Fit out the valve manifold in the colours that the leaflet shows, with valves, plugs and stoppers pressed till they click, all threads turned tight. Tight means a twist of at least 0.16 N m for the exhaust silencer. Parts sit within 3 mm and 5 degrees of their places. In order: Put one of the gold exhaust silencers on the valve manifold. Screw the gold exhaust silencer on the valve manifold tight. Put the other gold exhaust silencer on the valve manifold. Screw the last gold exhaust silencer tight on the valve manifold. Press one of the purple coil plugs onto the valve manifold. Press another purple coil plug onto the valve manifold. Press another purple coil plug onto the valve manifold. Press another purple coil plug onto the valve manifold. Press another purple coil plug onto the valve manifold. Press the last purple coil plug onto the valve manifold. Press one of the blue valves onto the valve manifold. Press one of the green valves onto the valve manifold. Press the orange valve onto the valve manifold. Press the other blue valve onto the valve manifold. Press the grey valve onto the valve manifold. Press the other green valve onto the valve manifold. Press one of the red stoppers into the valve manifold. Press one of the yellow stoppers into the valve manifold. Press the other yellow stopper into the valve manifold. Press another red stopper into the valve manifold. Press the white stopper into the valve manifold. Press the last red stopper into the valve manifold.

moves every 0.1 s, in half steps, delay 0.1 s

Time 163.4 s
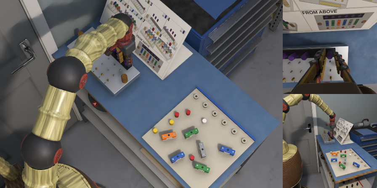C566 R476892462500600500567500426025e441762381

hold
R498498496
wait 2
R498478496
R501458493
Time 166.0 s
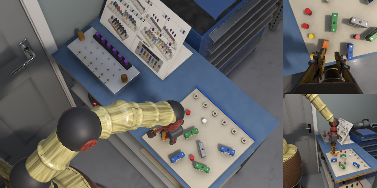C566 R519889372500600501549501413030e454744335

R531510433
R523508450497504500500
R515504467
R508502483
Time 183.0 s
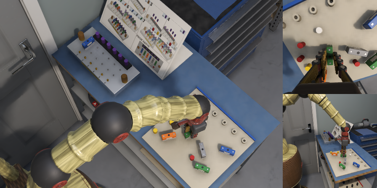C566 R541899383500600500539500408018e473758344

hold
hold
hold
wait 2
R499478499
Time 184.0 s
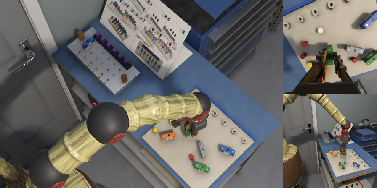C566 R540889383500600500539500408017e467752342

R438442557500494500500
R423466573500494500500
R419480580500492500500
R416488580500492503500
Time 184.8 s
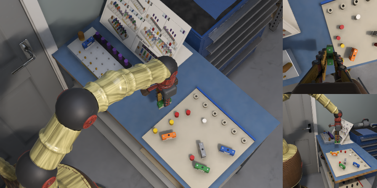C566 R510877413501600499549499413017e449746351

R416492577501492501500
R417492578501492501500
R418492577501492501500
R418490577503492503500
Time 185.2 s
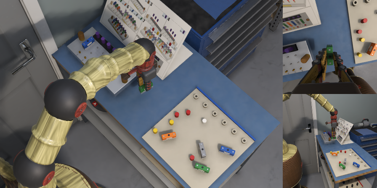C566 R492876430501600499554499416017e442747359

R417490576503492503500
R417490576501492501500
R418492577501492501500
R417494578501494501500
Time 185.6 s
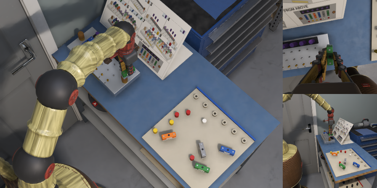C566 R474875446500600499558499419017e436749367

R418494577503494500500
R417494576503492500500
R417494576501492501500
R417498576501492501500
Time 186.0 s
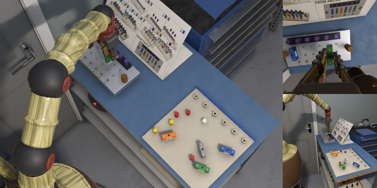C566 R457874463501600499563499422017e429754376

R421506574501492501500
R434526561501494501500
R450544544501496501500
R474550522
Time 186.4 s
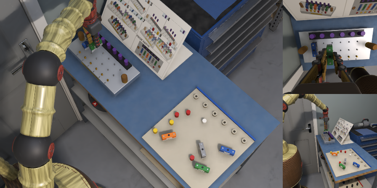C566 R443877477501600499566499425017e424760385

R492546506
R501532496
R503516494
R501504496
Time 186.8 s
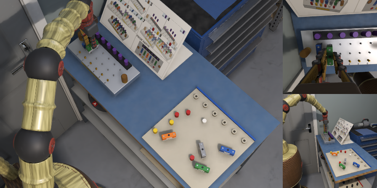C566 R439887480500600499567499426017e424765390

hold
hold
hold
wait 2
R501494496
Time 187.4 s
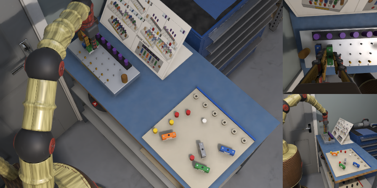C566 R439889480500600500567500426017e424765390

hold
hold
R498496496
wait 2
R501500499
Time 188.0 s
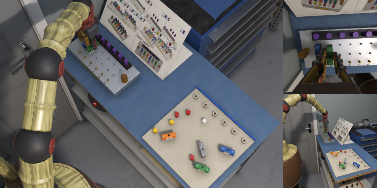C566 R439888480500600500567500426017e424765390

R503504500
R503506500
R503506500
R501508496
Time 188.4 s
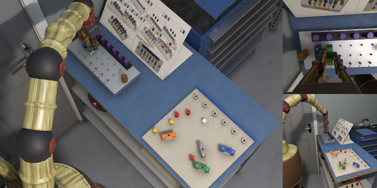C566 R440890481500600500567500426017e424767391

R500512494
R498516496
R500518497
R500522497
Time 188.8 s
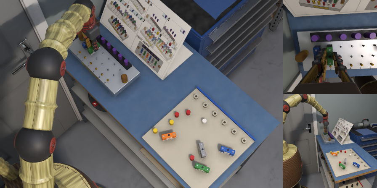C566 R440892481500600500567500426017e424768391

R500526497
R500528497
R500524497
R500516497
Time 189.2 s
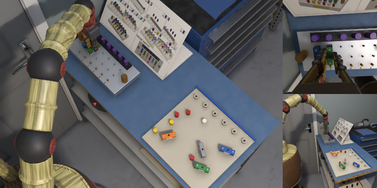C566 R440893481500600500567500426017e425769392

R500506497
R500498497
R500490497
hold
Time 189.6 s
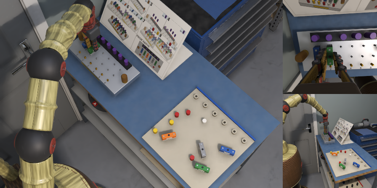C566 R440893481500600500567500426017e425768392

hold
R500490497500500500510
R500490497500500500508
hold
hold
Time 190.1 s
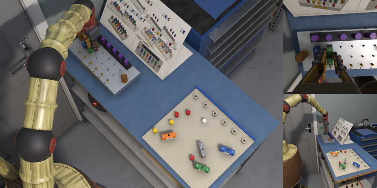C566 R440893481500600500567500426017e424767391

hold
hold
hold
hold
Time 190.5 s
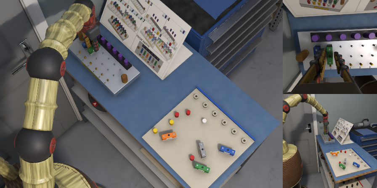C566 R440892481500600500567500426025e424767391

hold
hold
R498476496
R501456493
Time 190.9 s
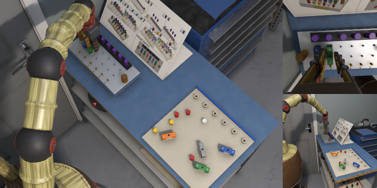C566 R440892481500600500567500426025e424767391

R514440477501502499500
R530442457500504500505
R549456434500508500500
R562478418500512500500
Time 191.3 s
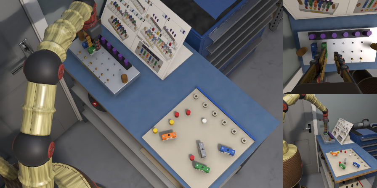C566 R446880473500600500564500424025e426758382

R566494411500514500500
R566500411497514500500
R567504412497514500500
R567506412499514499500
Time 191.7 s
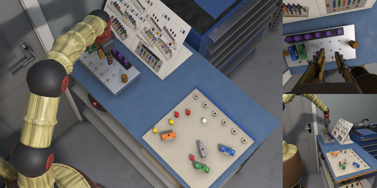C566 R460880454500600500556501417030e432751371

R567504409499512499500
R567504409499512499500
R567506409499514499500
R567508412499514499500
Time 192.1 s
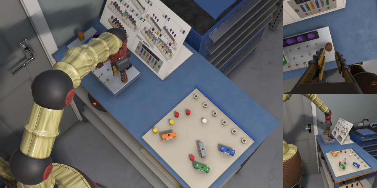C566 R473882438500600501549501413030e435748363

R566508411499512499500
R567508412499512499500
R566508411499514499500
R567510409499514499500
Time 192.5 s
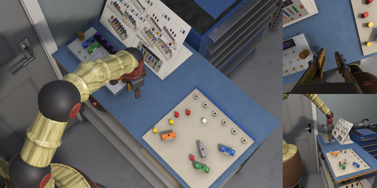C566 R487884420500600500541501409030e441746355

R567510409499514499500
R567510412499512499500
R569510413499512499500
R566514413499512499500
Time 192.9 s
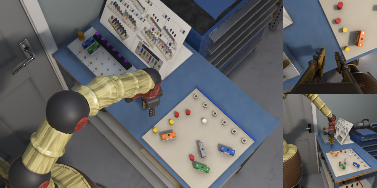C566 R503887399500600501530501405030e448745346

R562514418499512499500
R553514427499512499500
R542510441499508499500
R531508455499506499500
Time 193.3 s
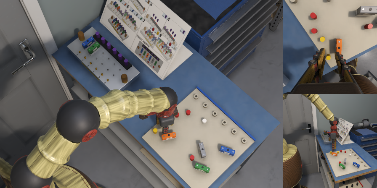C566 R514890385499600501523501403030e453746341

R522504471
R512502484499502499500
R505498491
hold
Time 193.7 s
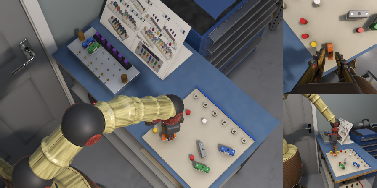C566 R518892380500600500521500402030e456747339

hold
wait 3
R499498499
hold
R499498499
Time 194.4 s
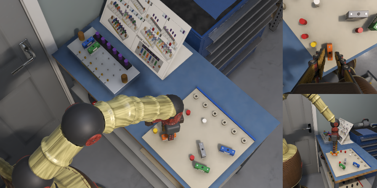C566 R518892380500600500521500402030e456747339

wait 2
R500514497
R500530497
R500530497
R500516497
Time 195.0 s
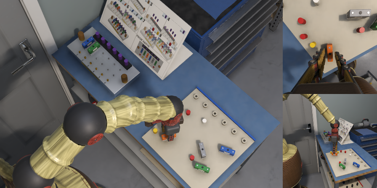C566 R518896380500600500521500402030e459750341

R500510497
R497508497
R499504499
hold
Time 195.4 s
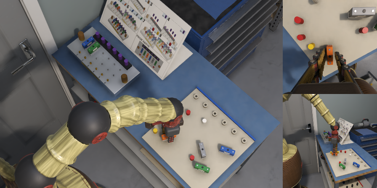C566 R518899380500600500521500402030e460751342

hold
R500498497500500500470
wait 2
Re510494507
hold
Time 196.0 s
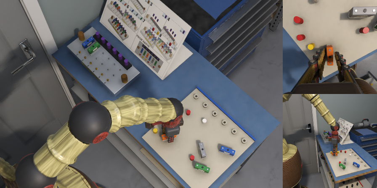C566 R518899380500600500521500402028e460750342

hold
R499496499
hold
hold
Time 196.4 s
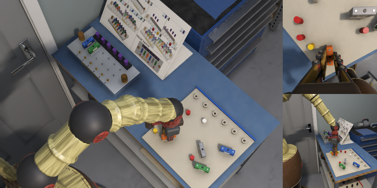C566 R518899380500600500521500402018e460750342

hold
R500476497
R497456500
R488434510501498499500
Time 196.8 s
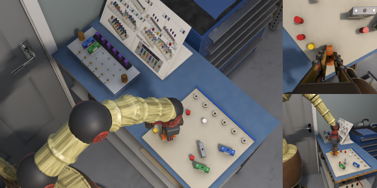C566 R518897380500600500521500402017e458748341

R474428525500496500500
R457434551500492500500
R441454574499488501500
R433472585499486501500
